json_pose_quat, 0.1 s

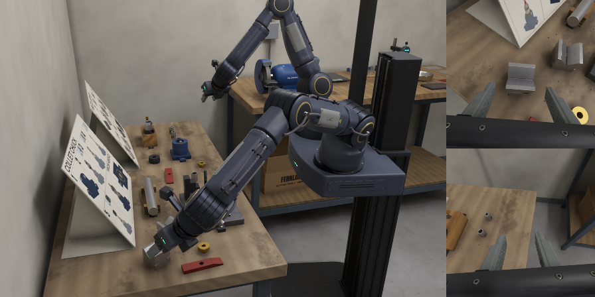R 473 -359 1046, 31 -67 -68, -91 -42 0, 42. L 607 491 923, 46 -47 -76, -72 -70 0, 74. Base. Camera 510 1313 1542, -5 -91 -40, -100 6 0
{"right": {"position": [0.473, -0.359, 1.046], "rotation": [0.215, 0.773, -0.491, 0.338], "gripper": 0.042}, "left": {"position": [0.607, 0.491, 0.923], "rotation": [0.137, 0.864, -0.363, 0.322], "gripper": 0.074}, "base": [0.000, 0.000, 0.000]}

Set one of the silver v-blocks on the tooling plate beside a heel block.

{"left": {"position": [0.612, 0.487, 0.915]}}
